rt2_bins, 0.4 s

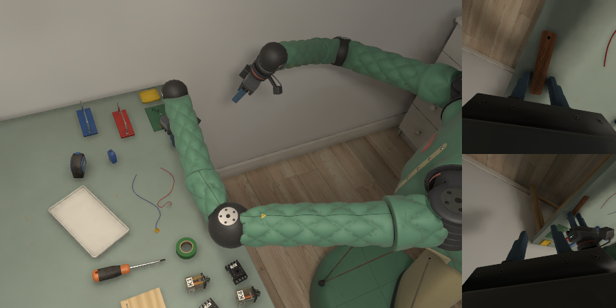R 773 -25 969, 43 8 -90, -9 99 5, 47. L 908 142 814, -12 6 -99, 42 91 0, 38. Camera 390 992 1988, 22 -59 -78, -89 -44 8

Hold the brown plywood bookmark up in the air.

0 128 128 128 128 128 128 146 128 128 128 128 128 128 213
